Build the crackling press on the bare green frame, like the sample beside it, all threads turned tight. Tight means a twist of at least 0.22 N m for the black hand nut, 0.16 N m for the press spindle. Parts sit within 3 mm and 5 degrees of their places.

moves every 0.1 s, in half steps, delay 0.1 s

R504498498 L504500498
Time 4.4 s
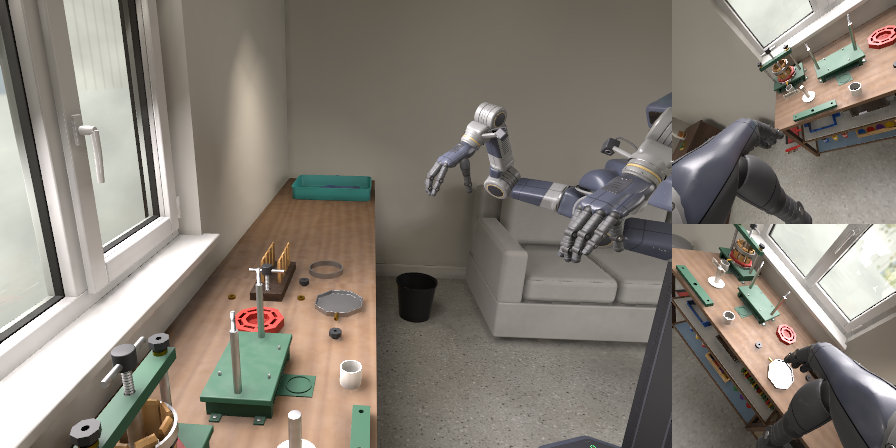C518 R586577570500600500403500474096t515488623i521606624m504606625r487607622l472604602e643581621 L616571441500600500597500526096t515512623i521394624m504394625r487393622l472396602e652576493

L504498498
L502492495500498504500
L499482489498496510500e494500485
L496470484496494514500e490506476
L493460479496492518500e489502470
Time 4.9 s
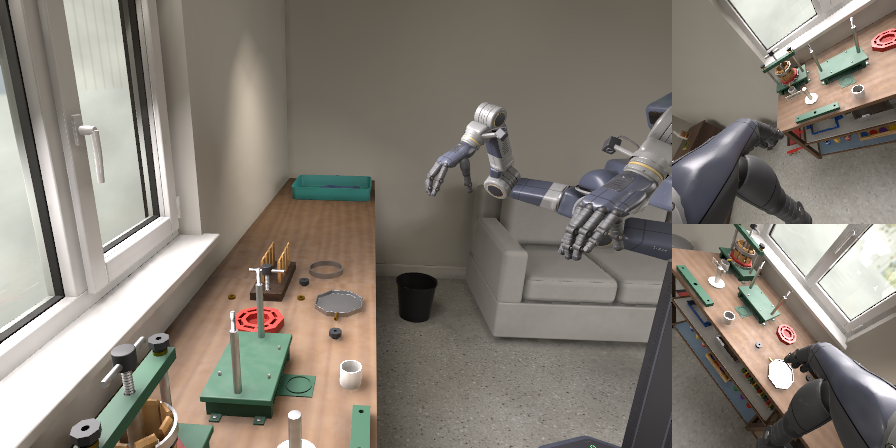C518 R586577570500600500403500474096t515488623i521606624m504606625r487607622l472604602e643581621 L616569439496600499596505528096t515512623i521394624m504394625r487393622l472396602e651576491

L493450474494492523500e488502464
L495440473493492529500e486506456
L493432474490492532500e486508451
L495424478488492533500e486508444
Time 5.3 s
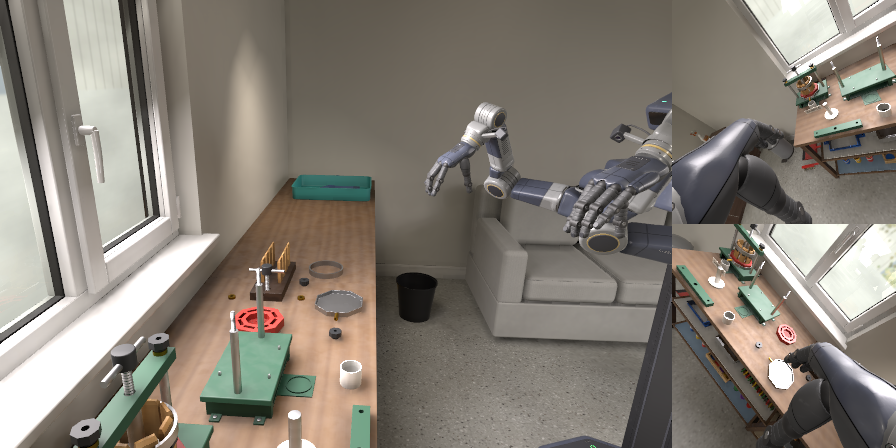C518 R586577570500600500403500474096t515488623i521606624m504606625r487607622l472604602e643581621 L613556434477597493591524533096t515512623i521394624m504394625r487393622l472396602e648577481

L498420483488492533500e487510432
L497420490485496533500e490508426
L497424499485500531500e495508421
L496430509483504527500e499508417
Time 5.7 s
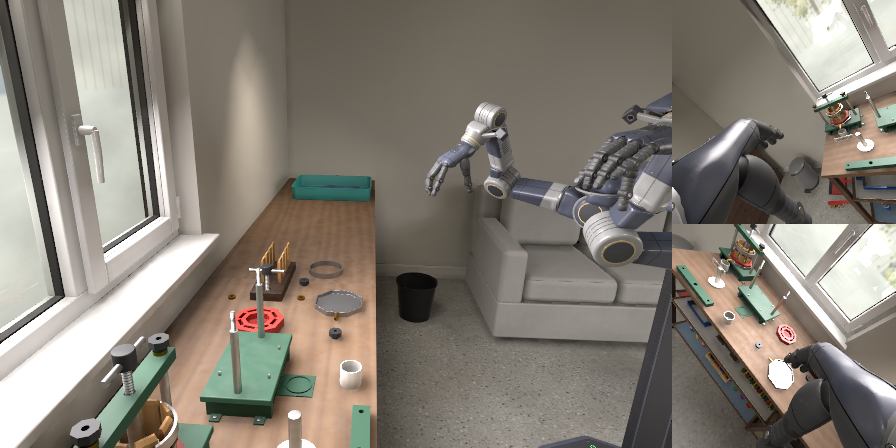C518 R586577570500600500403500474096t515488623i521606624m504606625r487607622l472604602e643581621 L610541431457589483582547533096t515512623i521394624m504394625r487393622l472396602e646578470

L493442517483506523500e505508411
L489460526483508516500e512508410
L485480533484512508500e517510412
L480500535488514502500e523510411
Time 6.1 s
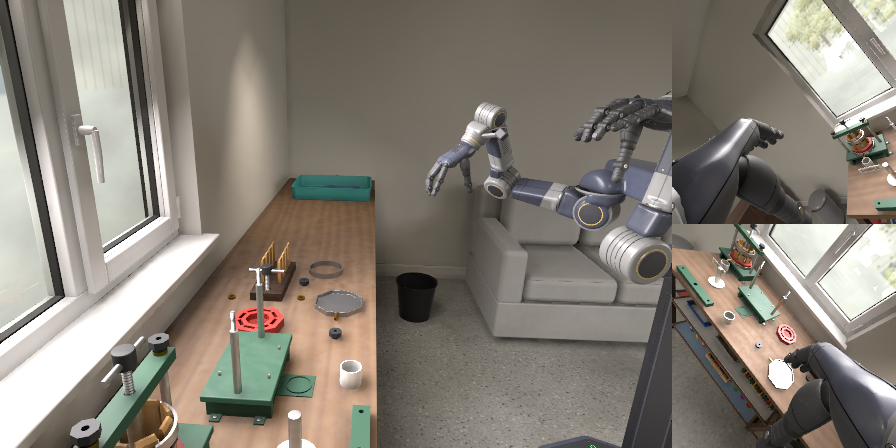C518 R586577570500600500403500474096t515488623i521606624m504606625r487607622l472604602e643581621 L608527435442577473574563523096t515512623i521394624m504394625r487393622l472396602e646579451

L477522533491514496500e530508412
L476546526495512487500e537506415
L476566519500510479500e541504420
L481580510505508475500e546504424
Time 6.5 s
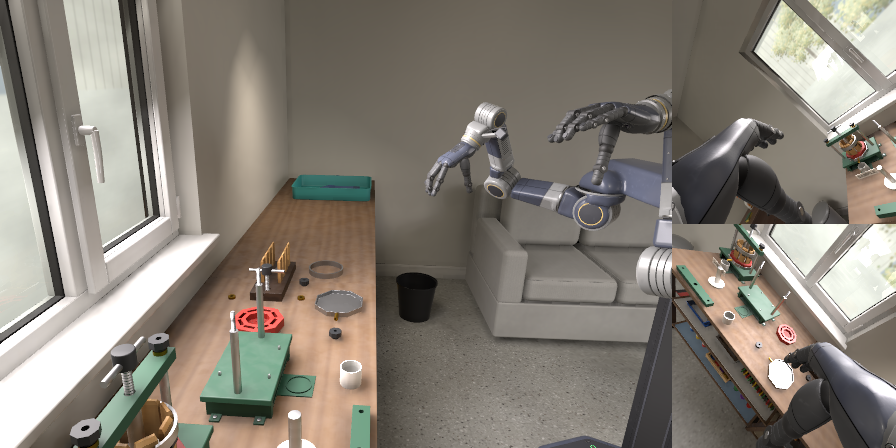C518 R586577570500600500403500474096t515488623i521606624m504606625r487607622l472604602e643581621 L602532442443577472578562511096t515512623i521394624m504394625r487393622l472396602e653580431

L485592501509506470500e549506429
L492600493513504468500e549504438
L502600487515500467500e548504445
L509598484517496468500e547502452
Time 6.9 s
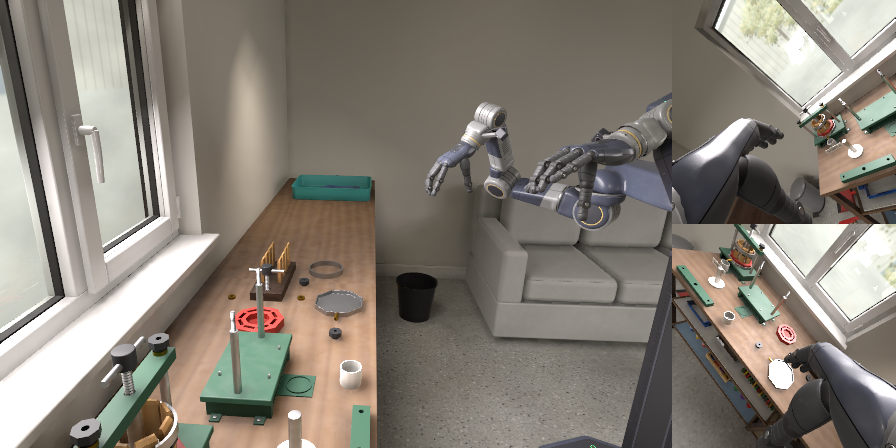C518 R586577570500600500403500474096t515488623i521606624m504606625r487607622l472604602e643581621 L599556443463591480591539511096t515512623i521394624m504394625r487393622l472396602e666581412

L515590481520494469500e547500457
L519582481518492470500e544500463
L522572482517492473500e537500471
L521560484516492478500e533502476
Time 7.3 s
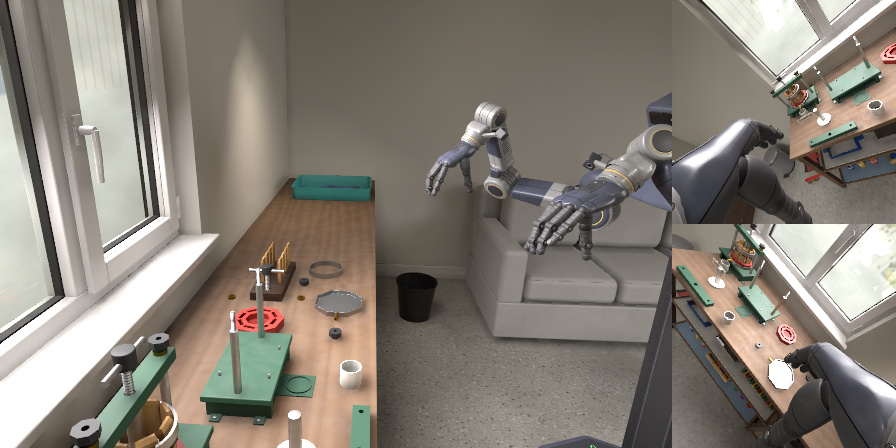C518 R586577570500600500403500474096t515488623i521606624m504606625r487607622l472604602e643581621 L602574440484598489597518518096t515512623i521394624m504394625r487393622l472396602e673580405

L518546486514492484500e526502482
L515534490510494488500e519502488
L511520494505496493500e509498495
L508508498503498496500
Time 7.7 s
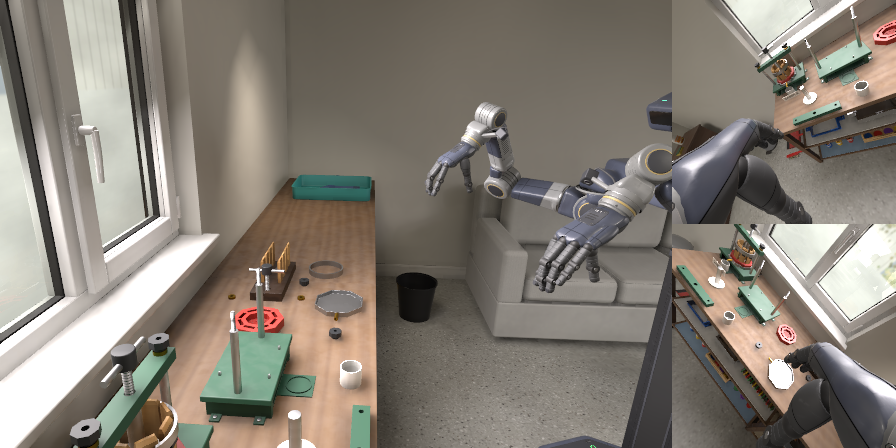C518 R586577570500600500403500474096t515488623i521606624m504606625r487607622l472604602e643581621 L606585437498600499597502525096t515512623i521394624m504394625r487393622l472396602e679581401

L504500500
hold
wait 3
L504498500
hold
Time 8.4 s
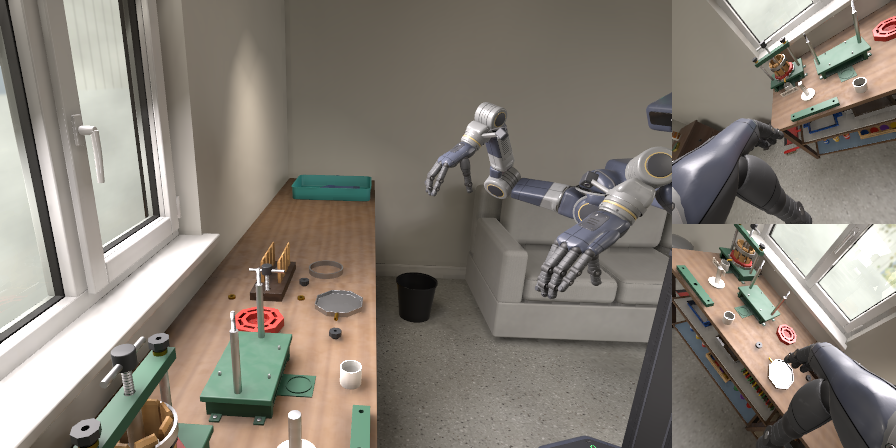C518 R586577570500600500403500474096t515488623i521606624m504606625r487607622l472604602e643581621 L607586437500600500597500526096t515512623i521394624m504394625r487393622l472396602e680581401

hold
hold
R503496501 L502494499
R503484501e499486498 L502484499e498484501
R502468499e499470498 L503470501e498468501
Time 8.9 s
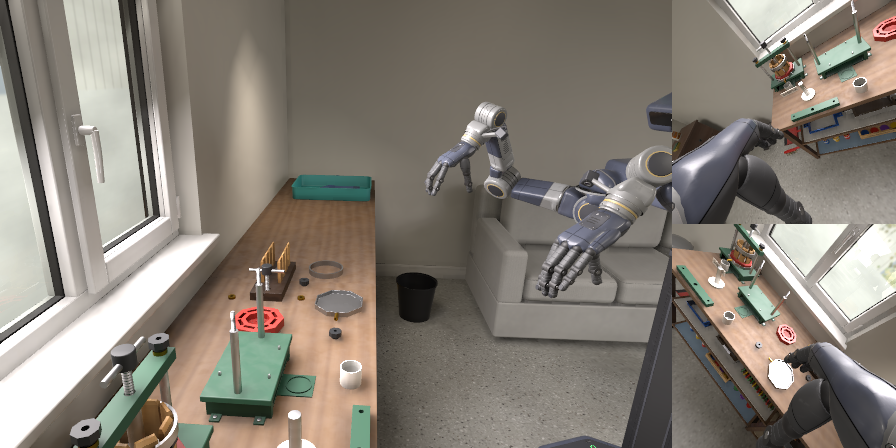C518 R586576570500600500403500474096t515488623i521606624m504606625r487607622l472604602e643581621 L607586437500600500597500526096t515512623i521394624m504394625r487393622l472396602e680580401

R504456498e496458497 L504456500e496458502
R504448500e495452496 L504448500e495452503
R503450501e498452496 L503450501e496452502
R502456499e499456498 L503456501e498456501
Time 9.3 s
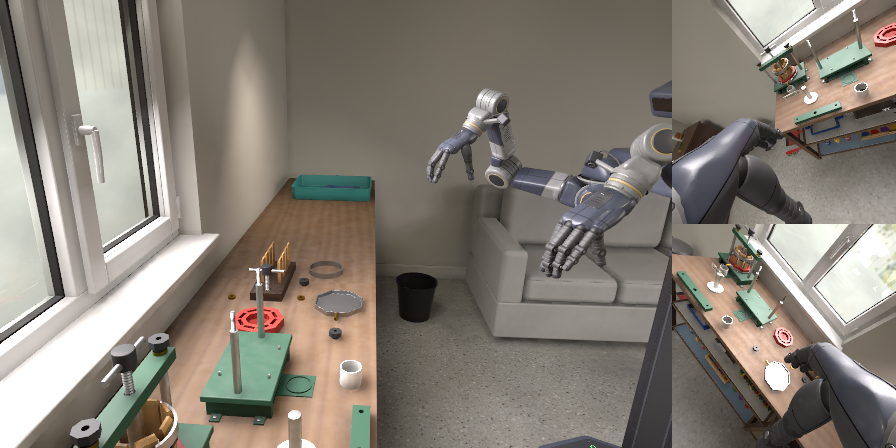C518 R586564570500600500403500474096t515488623i521606624m504606625r487607622l472604602e643569621 L607574437500600500597500526096t515512623i521394624m504394625r487393622l472396602e680569401

R502458499e499458498 L502458499e498458501
R503458501e499460498 L502458499e498460501
R503462501e499464498 L503462501e496464502
R503466501e497468499 L504466500e498468501
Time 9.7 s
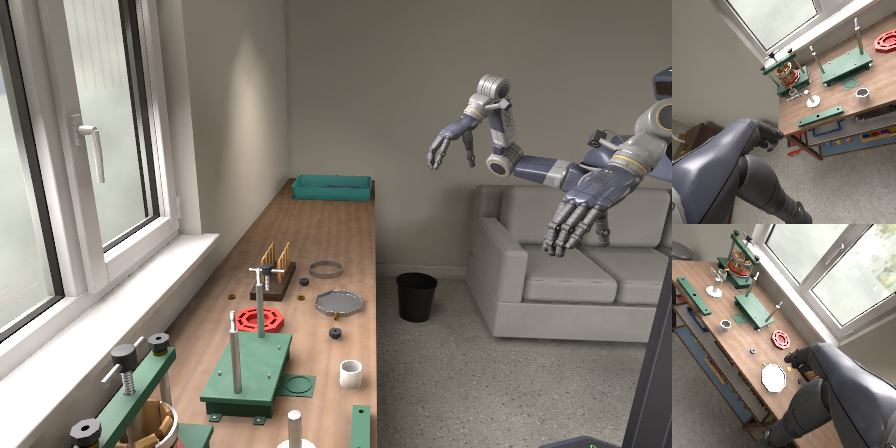C518 R586556570500600500403500474096t515488623i521606624m504606625r487607622l472604602e643560621 L607565437500600500597500526096t515512623i521394624m504394625r487393622l472396602e680560401

R502468499e498468501 L504468498e500466500
R504474498e501472502 L502476499e501470497
L503490501
hold
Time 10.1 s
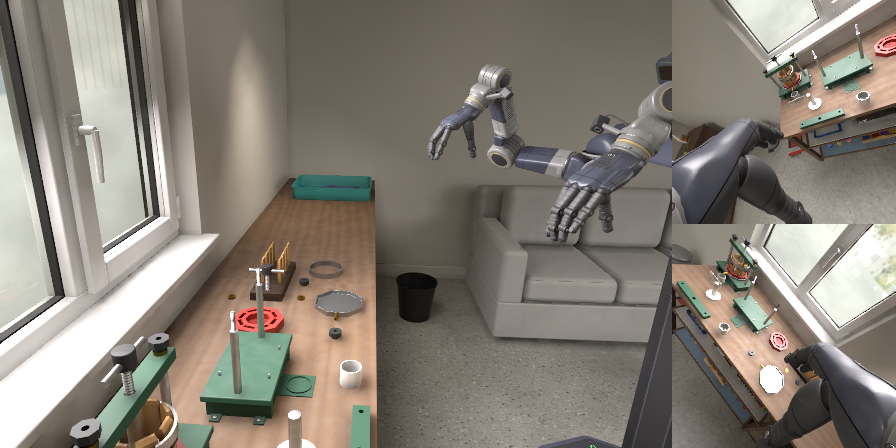C518 R586550570500600500403500474096t515488623i521606624m504606625r487607622l472604602e643555621 L607560437500600500597500526096t515512623i521394624m504394625r487393622l472396602e680555401

hold
L502496499
hold
hold
Re485518488
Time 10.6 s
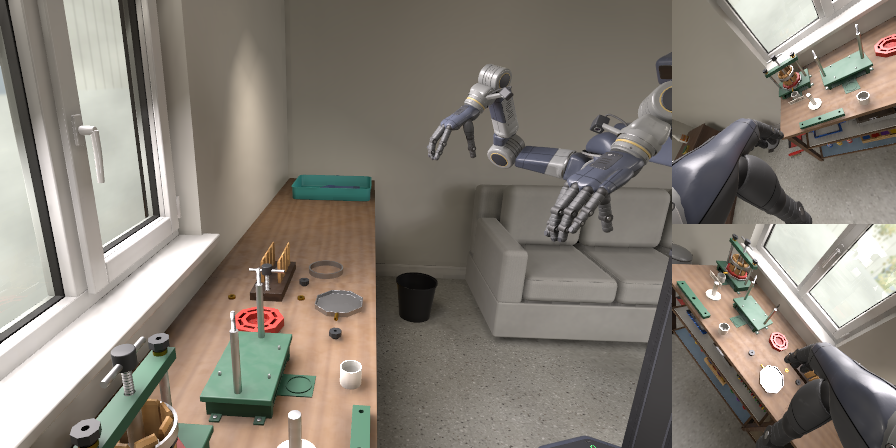C518 R586551570500600500403500474096t515488623i521606624m504606625r487607622l472604602e643555621 L607560437500600500597500526096t515512623i521394624m504394625r487393622l472396602e680554401

Re471528475
Re464534467
hold
Re490510489
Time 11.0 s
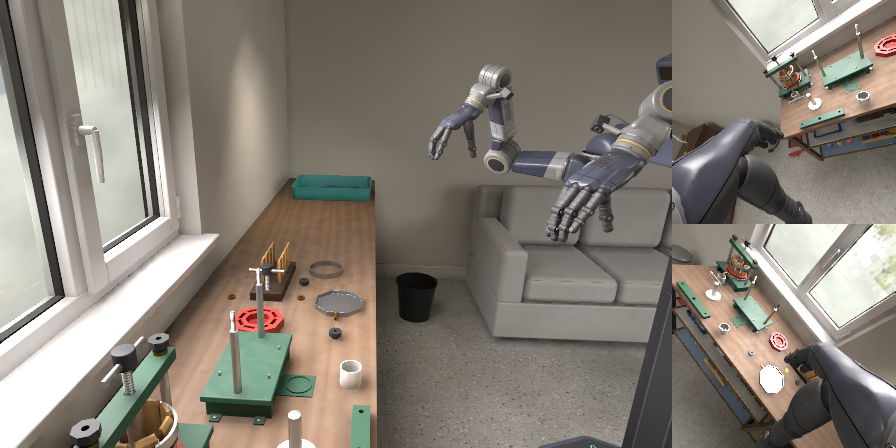C518 R586551570500600500403500474096t515488623i521606624m504606625r487607622l472604602e637561616 L607560437500600500597500526096t515512623i521394624m504394625r487393622l472396602e680554401

hold
hold
hold
hold
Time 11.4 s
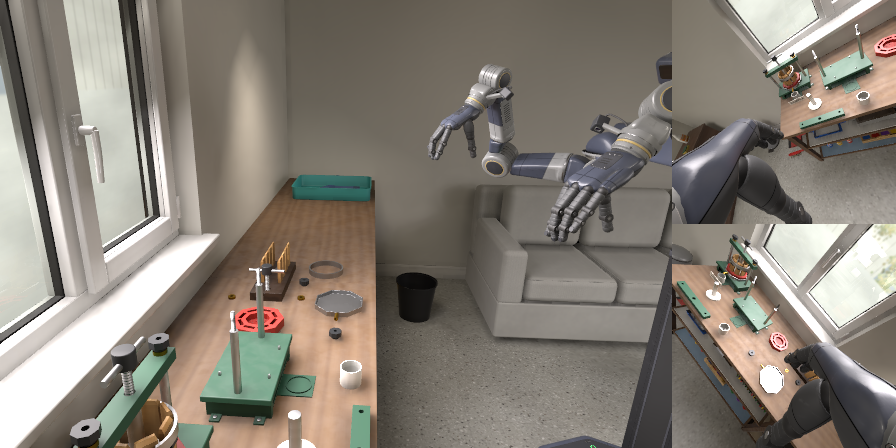C518 R586551570500600500403500474096t515488623i521606624m504606625r487607622l472604602e637561616 L607560437500600500597500526096t515512623i521394624m504394625r487393622l472396602e680554401

B502500498
B506502494
B511504488
B517505482
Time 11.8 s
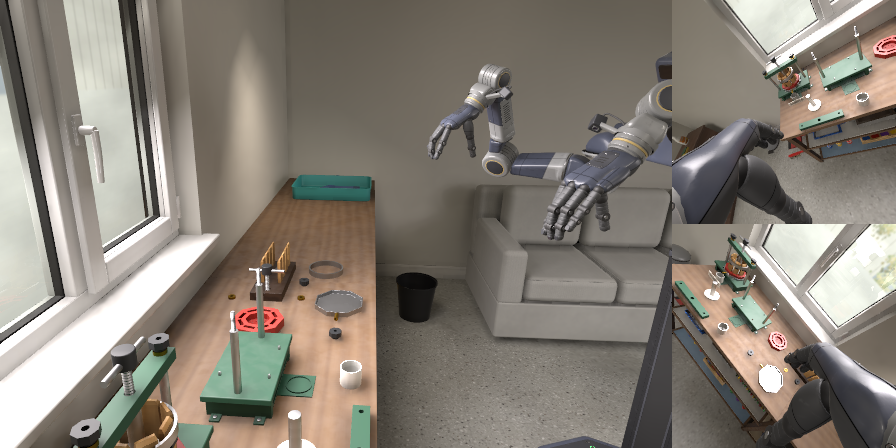C518 R586551571500600500403500475096t515488623i521606624m504606625r487607622l472604602e636561616 L605560438500600500597500525096t515512623i521394624m504394625r487393622l472396602e678554400

B524506476
B529507470
B534509465
B538510461
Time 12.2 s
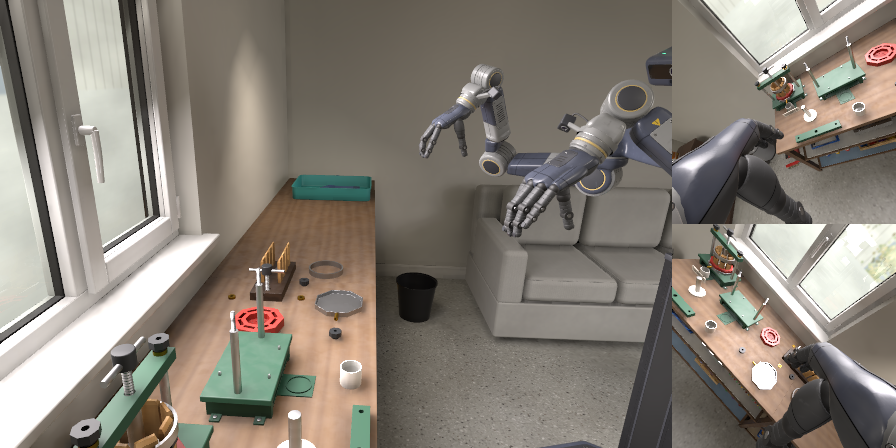C518 R580551577500600500401500483096t515488623i521606624m504606625r487607622l472604602e635561617 L588560442500600500599500517096t515512623i521394624m504394625r487393622l472396602e661554399

B542511457
B546511452
B550512449
B552512446
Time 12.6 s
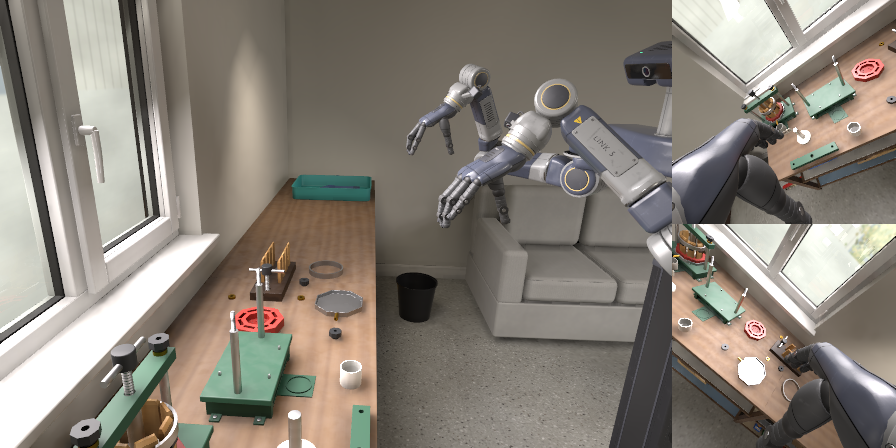C518 R572550587500600500400500497096t515488623i521606624m504606625r487607622l472604602e631561619 L561560452500600500600500503096t515512623i521394624m504394625r487393622l472396602e628554400

B554513444
B556513442
B557513441
B557513441
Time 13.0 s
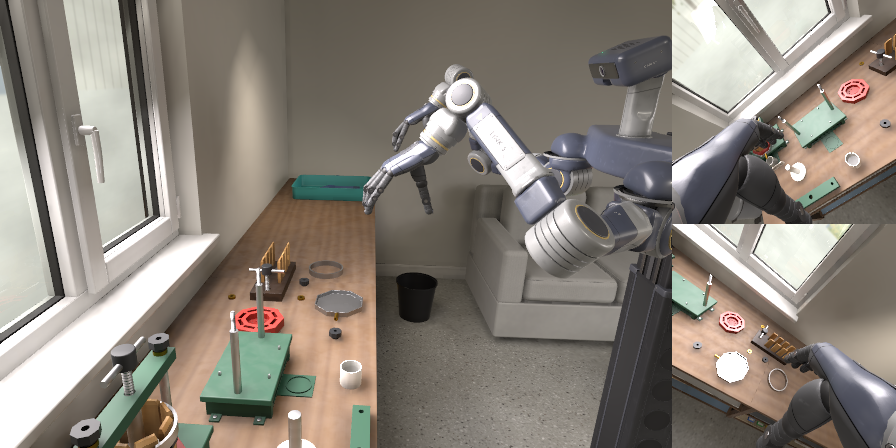C518 R562551604500600500401500517096t515488623i521606624m504606625r487607622l472604602e627561624 L525560474500600500598500483096t515512623i521394624m504394625r487393622l472396602e576554411

B557514442
B556513442
B555513443
B553513446
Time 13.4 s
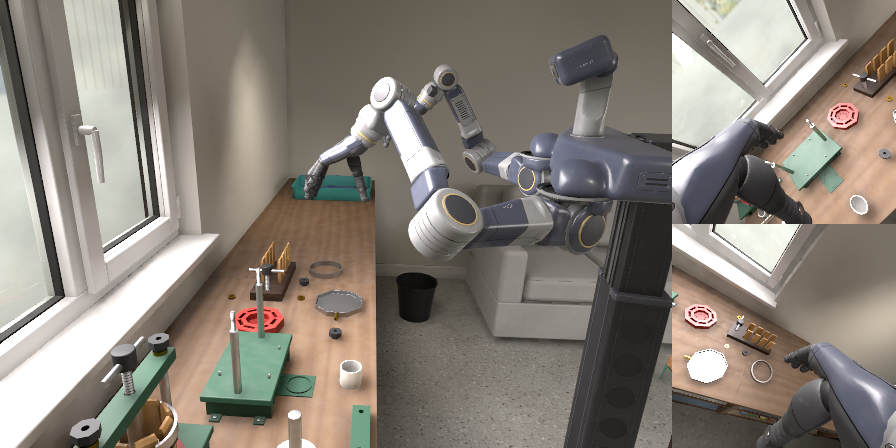C518 R557551619500600500405500533096t515488623i521606624m504606625r487607622l472604602e625561628 L499560496500600500594500467096t515512623i521394624m504394625r487393622l472396602e545554423

B550512449
B546511451
B543511455
B539510460
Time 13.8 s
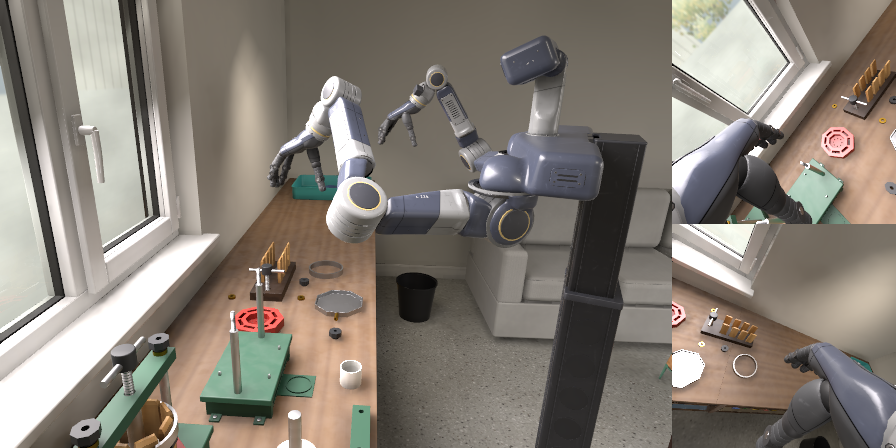C518 R554551634500600500412500547096t515488623i521606624m504606625r487607622l472604602e623561632 L478560522500600500588500453096t515512623i521394624m504394625r487393622l472396602e511554443

B534509464
B529507469
B525506475
B519505481
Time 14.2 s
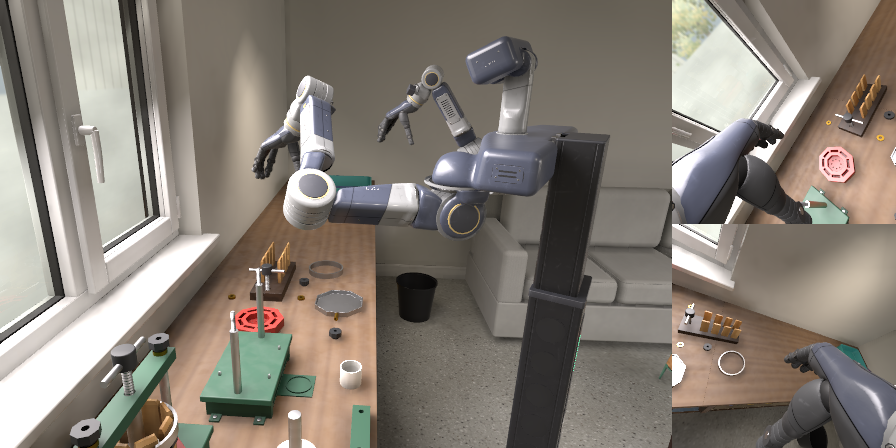C518 R554551644500600500417500556096t515488623i521606624m504606625r487607622l472604602e622561635 L467560541500600500583500444096t515512623i521394624m504394625r487393622l472396602e489554460

B513504486
B507502492
hold
hold
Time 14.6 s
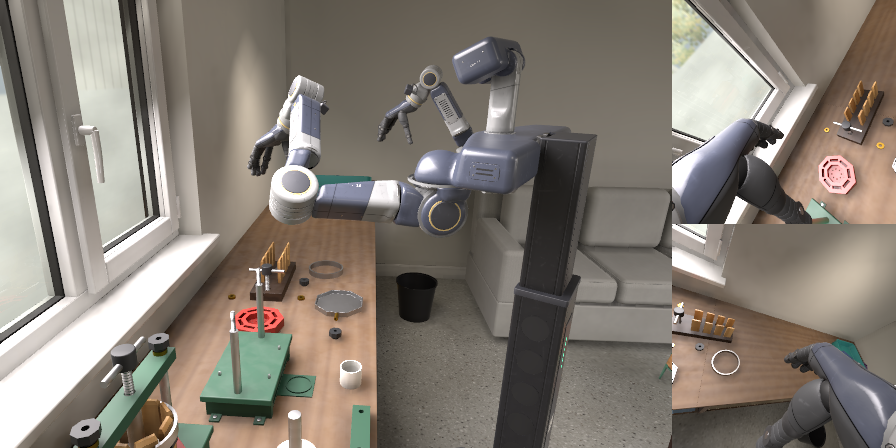C518 R554551648500600500419500559096t515488623i521606624m504606625r487607622l472604602e622561637 L463560548500600500580500441096t515512623i521394624m504394625r487393622l472396602e481554468

hold
hold
hold
hold
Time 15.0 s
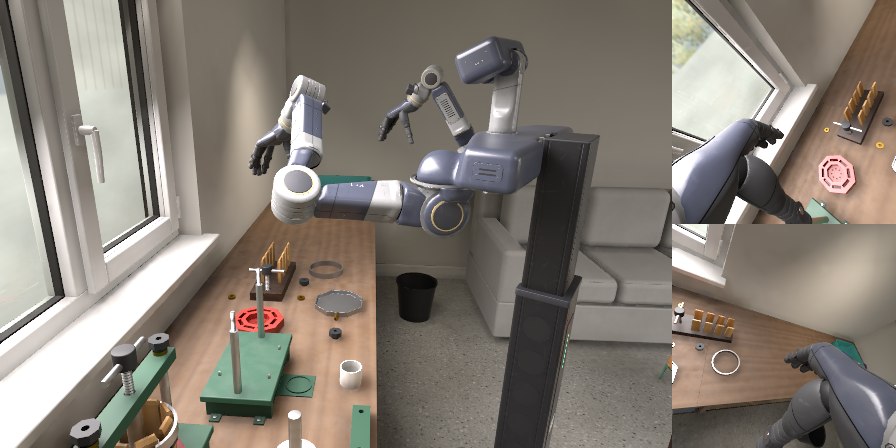C518 R555551648500600500419500559096t515488623i521606624m504606625r487607622l472604602e622561637 L464560548500600500581500441096t515512623i521394624m504394625r487393622l472396602e481554468

hold
hold
hold
hold
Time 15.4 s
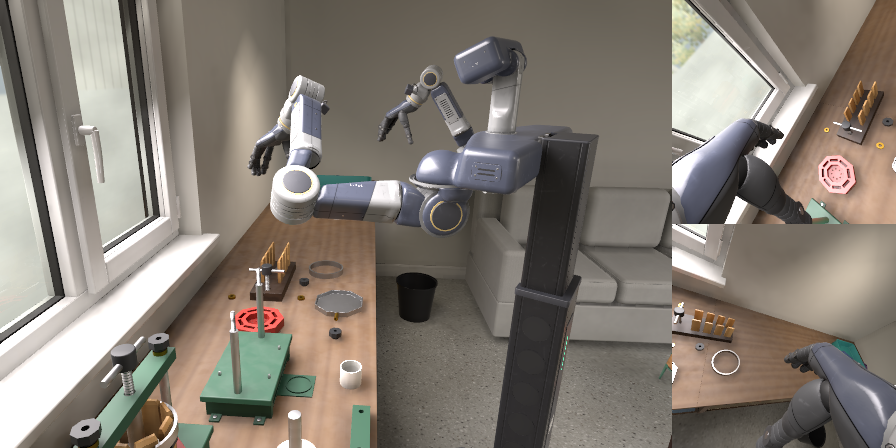C518 R555551648500600500419500559096t515488623i521606624m504606625r487607622l472604602e622561637 L464560548500600500581500441096t515512623i521394624m504394625r487393622l472396602e481554468

Li501500500m501500500r500516501l500505502
Li502500500r500543492l502529507
Li502500500m502500500r502562465l506558491
Lr503547448l507558463
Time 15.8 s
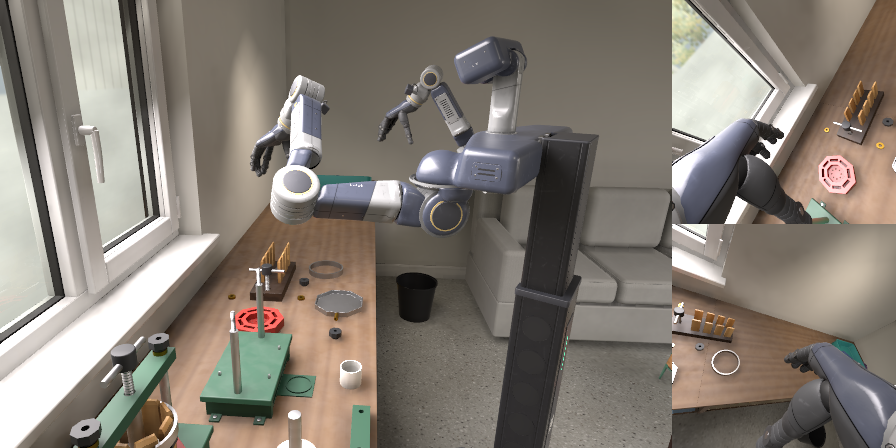C518 R555551648500600500419500559096t515488623i521606624m504606625r487607622l472604602e622561637 L464560548500600500581500441096t515512623i522395624m505394625r487426618l473416608e481554468

Ll505531455
Ll501507468
Ll500500490
Lr500499496l500500495
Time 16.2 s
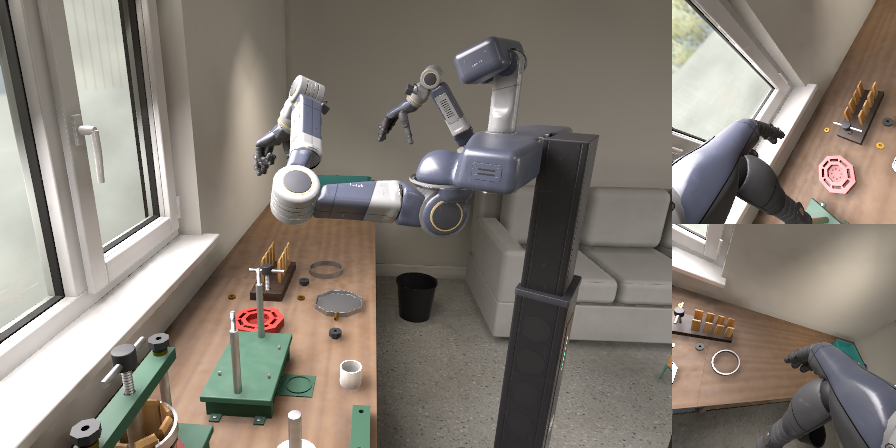C518 R555551648500600500419500559096t515488623i521606624m504606625r487607622l472604602e622561637 L464560548500600500581500441096t515512623i523394624m506394625r490461570l479461563e481554468

Lr500499496
Ri501500500m501500500r500484501l500495502
Ri502500500r500456492l502471507
Ri502500500m502500500r502438465l506442491
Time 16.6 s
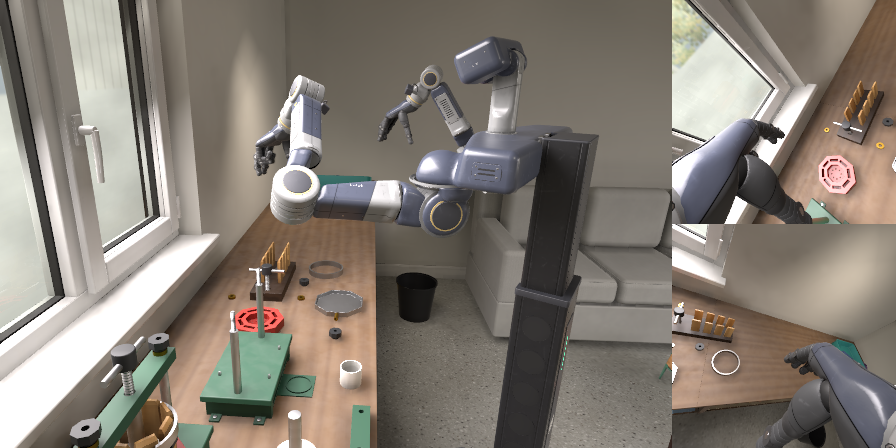C518 R555551648500600500419500559096t515488623i522605624m505606625r487586622l472594606e622561637 L464560548500600500581500441096t515512623i523394624m506394625r490460566l478461560e481554468

Rr503453448l507442463
Rr502480458l505469455
Rr501497481l501493468
Rl500500490
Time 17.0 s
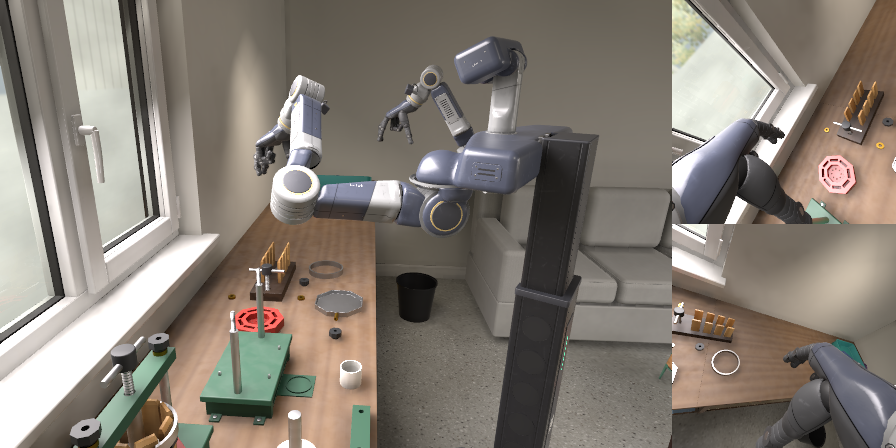C518 R555551648500600500419500559096t515488623i523606624m506606625r490540571l479538568e622561637 L464560548500600500581500441096t515512623i523394624m506394625r490460566l478461560e481554468

Rr500500498l501500498
Rr500500498l501500498 B500500493
Rr500500498 B501500478
Rr500500498l500500498 B501501461
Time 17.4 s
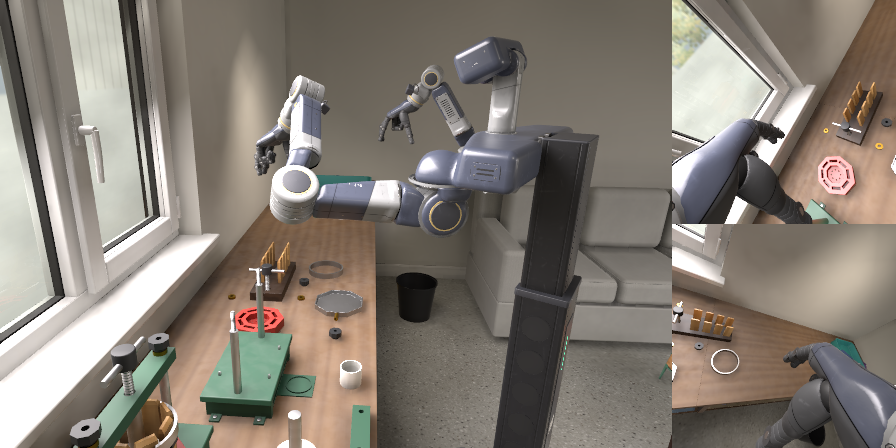C518 R557551648500600500420500560096t515488623i523606624m506606625r490539568l479538561e623561637 L464560550500600500580500439096t515512623i523394624m506394625r490460566l478461560e481554469

B502502448
Rr500501499l500501499 B502501440
B503501437
B502501441
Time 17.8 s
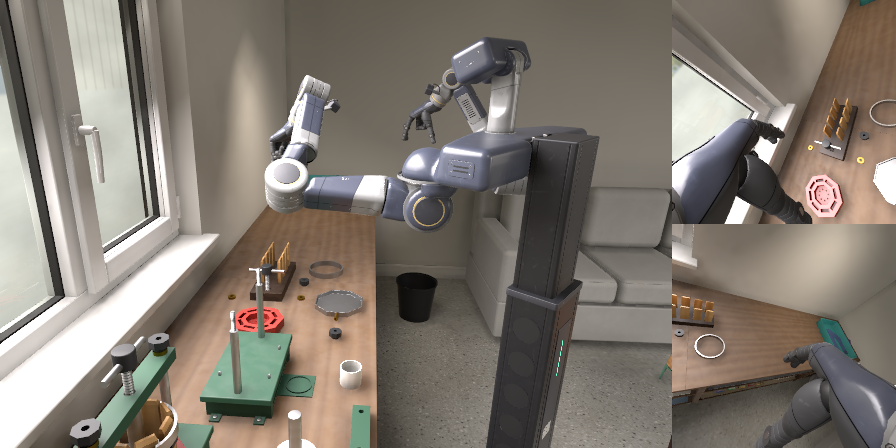C518 R580551654500600500431500573096t515488623i523606624m506606625r490540566l479539560e641561632 L472560573500600500568500427096t515512623i523394624m506394625r490460566l478461560e476554488

B502501450
B501501463
B501501480
hold
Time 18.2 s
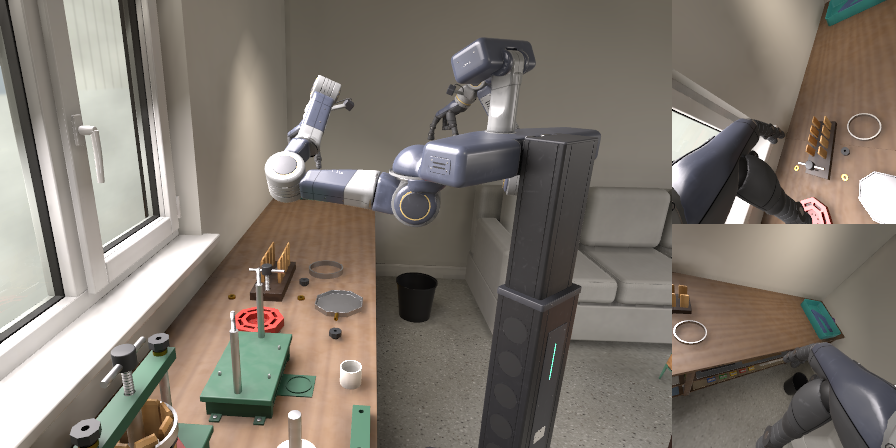C518 R600551656500600500442500582096t515488623i523606624m506606625r490540566l479539560e659561625 L482560591500600500558500418096t515512623i523394624m506394625r490460566l478461560e473554508

hold
hold
hold
hold
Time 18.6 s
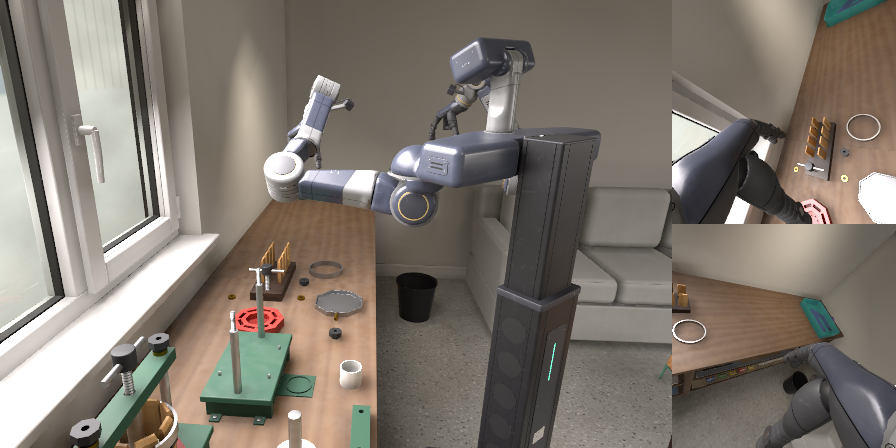C518 R599551656500600500442500582096t515488623i523606624m506606625r490540566l479539560e660561624 L481560591500600500558500418096t515512623i523394624m506394625r490460566l478461560e473554509

R487514489t500504501i500493501m500496500e502500499
R468532478t500512501i500485501m500488500e513504495
R455548470i501486501m500488500e520498492
R443560460t500513500i501489500m500488500e524490490
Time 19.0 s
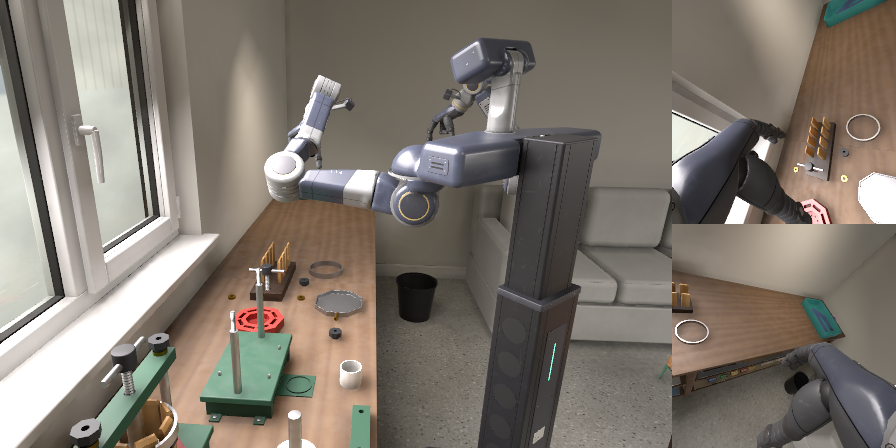C518 R593557653500600500442500582081t515498624i523592626m506596625r490540566l479539560e663561623 L482560591500600500557500418096t515512623i523394624m506394625r490460566l478461560e473554509

R440568455t500512500i500489500m500488500e516486492
R441570452t500513500i500489500m500488500e498502501
R441570452t500513500i500489500m500488500e479518511 Le500502500
R439568453t500511500i500488500m500488500e465524516
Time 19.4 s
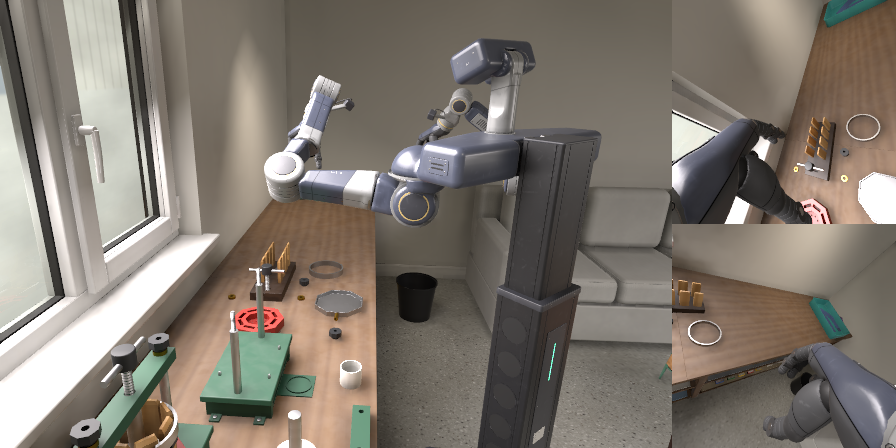C518 R581571644500600500442500582056t515511624i524580626m506583625r490540566l479539560e664560622 L482560590500600500557500418096t515512623i523394624m506394625r490460566l478461560e473555509

R441570452t500510500i500487500m500488500e461524516 Le500500500
R444570450t500509500i500494500m500488500 L501502497t500496501i500507501m500504500
R445568447501502502500t500509500i500495500m500495500 L505520502t500488501i500515501m500512500
R445568447t500503500m500496500 L509546509i501514501m500512500
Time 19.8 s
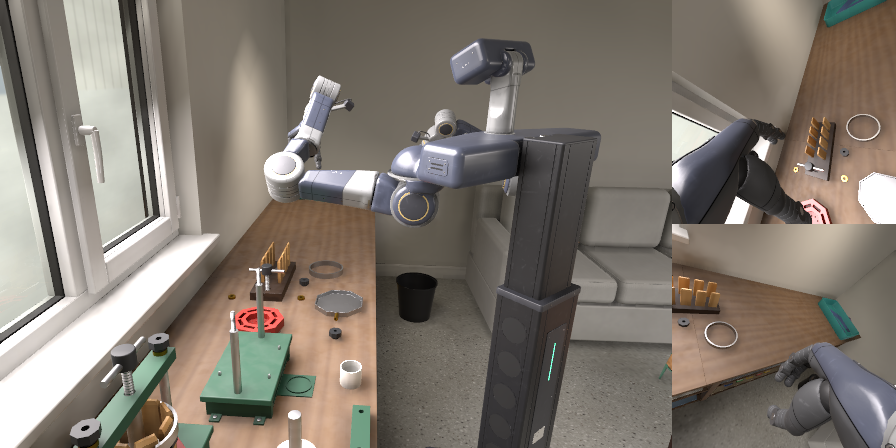C518 R568587634500600500443500582030t515523624i524568626m506568626r490540566l479539560e656565626 L482561591500600500558500418096t515510624i523399625m506396625r490460566l478461560e473554509

R445570447500500500500t500503500m500498500 L512572514t500487500i501511500m500512500
R445570447t500502499i500497499m500497499r500500499e437520509 L516588518t500488500i500511500m500512500
R445570447t500507499i499496499m500496499r500500498l500500498e437520506 L517596520t500487500i500511500m500512500
R447570447t500501500i500501500m501500500r499500500l500499500e433528501 L517598520t500487500i500511500m500512500
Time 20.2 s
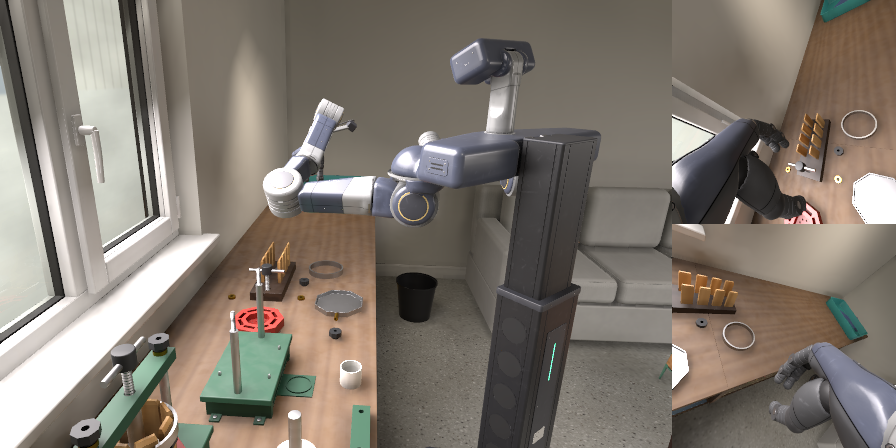C518 R554605621500600500443500582020t515529624i524564625m506564625r490540566l479539559e640572629 L485581595500600500557500418059t515491624i524418626m506415625r490460566l478461560e473567510

R449570446i500502501m500501501r500500501l500500501e431530498 L519598519t500489500i500512500m500512500
R451570445r500500501l500500501e431530493 L519598519t500490500i500513500m500512500
R451570445e431532489 L517598520t500491500i500506500m500512500
R451570445i500500499e427534482 L517598520t500491500i500505500m500505500
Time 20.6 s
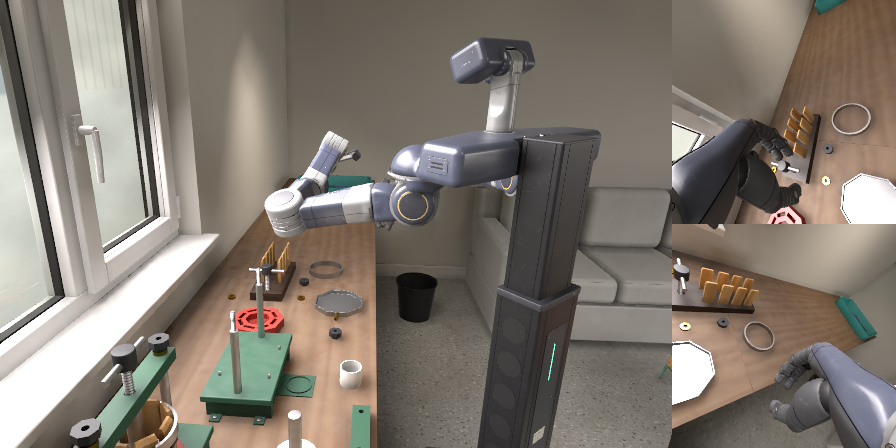C518 R542621610500600500443500582022t515528624i524566626m506565626r490540566l479539560e624579628 L489603600500600500557500418032t515478624i524432626m506430625r490460566l478461560e474579510

R452570444500502500500e430536478 L519598519500502500500t500497500m500504500
R454570443e431536473 L519598519t500497500
R454570443e437536470 L519600519t500498499i500503499m500503499
R454570443e438536465 L517598520t500493499i499504499m500504499r500500498l501499498
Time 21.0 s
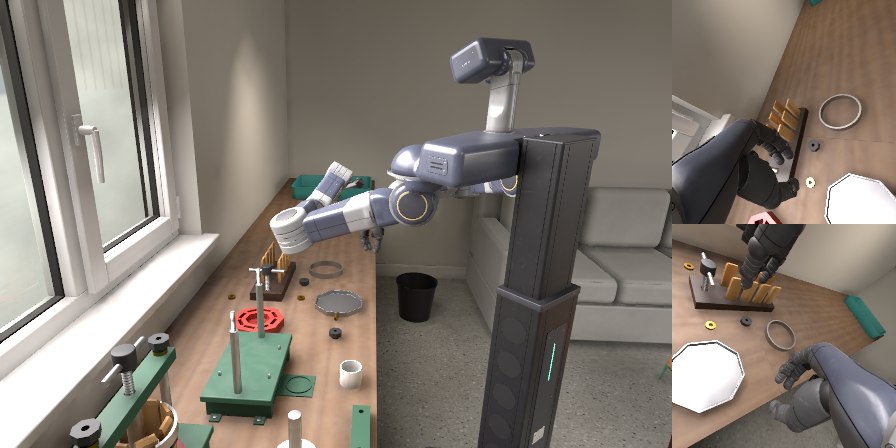C518 R532635599501600500444500583022t515528624i524565625m506565626r490540566l479539560e612585624 L492623604500600500557500418024t515473624i524434626m506434625r490460566l478461560e477587511

R455568440e440536459 L519598519t500499500i500499500m501500500r499500500l501500500
R457568439e443534456 L519598519i500498501m500499501
R458570441e445532452 L519598519r500500501l500500501
R460568442e449530450 L518594518
